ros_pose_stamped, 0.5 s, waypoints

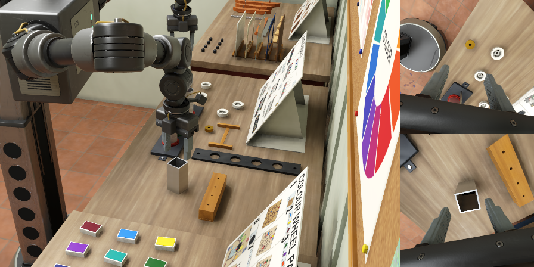R 450 -271 128, 0 0 -100, 86 -51 0, 60. L 386 360 180, 0 -1 -100, 97 23 0, 60. Base. Camera 600 -1370 860, -7 85 -52, 100 9 2
right_pose: {position: {x: 0.4501, y: -0.2705, z: 0.1282}, orientation: {x: 0.868, y: 0.497, z: 0.002, w: 0.000}}
right_gripper: {position: 0.0597}
left_pose: {position: {x: 0.3862, y: 0.3599, z: 0.1805}, orientation: {x: 0.622, y: 0.783, z: -0.004, w: 0.004}}
left_gripper: {position: 0.0604}
base: {forward: 0.0000, left: 0.0000, turn_left: 0.000}

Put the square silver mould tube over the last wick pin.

right_pose: {position: {x: 0.4503, y: -0.2712, z: 0.1278}, orientation: {x: 0.868, y: 0.497, z: 0.002, w: 0.000}}
left_pose: {position: {x: 0.3810, y: 0.3892, z: 0.1819}, orientation: {x: 0.622, y: 0.783, z: -0.001, w: 0.001}}
